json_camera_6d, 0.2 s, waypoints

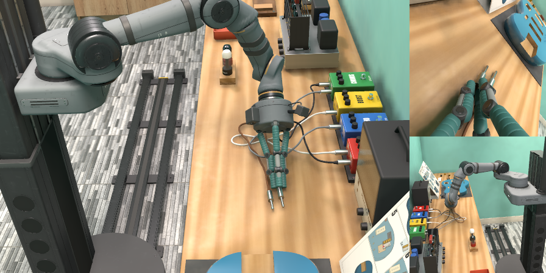R 177 111 1294, 5 96 -27, -4 -27 -96, 9. Base. Camera 884, -6 -80 -59
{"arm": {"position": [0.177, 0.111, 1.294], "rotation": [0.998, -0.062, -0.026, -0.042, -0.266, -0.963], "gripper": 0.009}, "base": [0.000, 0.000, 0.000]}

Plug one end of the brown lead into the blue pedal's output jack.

{"arm": {"position": [0.177, 0.114, 1.294], "rotation": [0.998, -0.061, -0.027, -0.042, -0.264, -0.964], "gripper": 0.000}, "base": [0.000, 0.000, 0.000]}
